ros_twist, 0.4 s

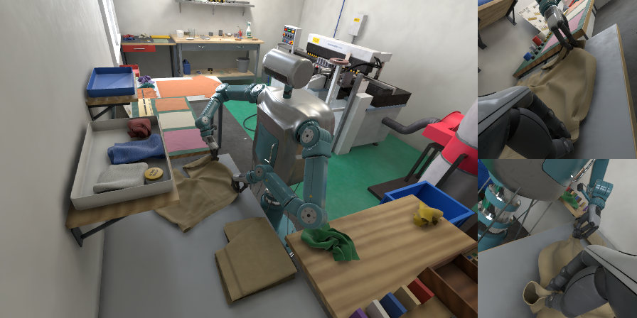R 342 -217 44, -2 10 -99, -17 98 11, 0, tips 13 39 124, 22 48 125, 3 49 125. L 304 70 37, 7 -8 -99, -65 75 -10, 0, tips 16 -31 123, 21 -42 123, 5 -42 123. Base. Camera 678 831 860, -35 -73 -59, -92 38 7

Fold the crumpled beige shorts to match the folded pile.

right_twist: {linear: {x: 0.001, y: 0.040, z: -0.032}, angular: {x: 0.00, y: 0.00, z: 0.00}}
right_gripper: {position: 0.000}
right_thumb: {thumb_x: 0.000, thumb_y: 0.000, thumb_z: 0.000}
right_index: {index_x: 0.000, index_y: 0.000, index_z: 0.000}
right_middle: {middle_x: 0.000, middle_y: 0.000, middle_z: 0.000}
left_twist: {linear: {x: 0.017, y: 0.048, z: 0.006}, angular: {x: -0.01, y: 0.00, z: -0.11}}
left_gripper: {position: 0.000}
left_thumb: {thumb_x: 0.000, thumb_y: 0.000, thumb_z: 0.000}
left_index: {index_x: 0.000, index_y: 0.000, index_z: 0.000}
left_middle: {middle_x: 0.000, middle_y: 0.000, middle_z: 0.000}
cmd_vel: {linear: {x: 0.000, y: 0.000}, angular: {z: 0.000}}
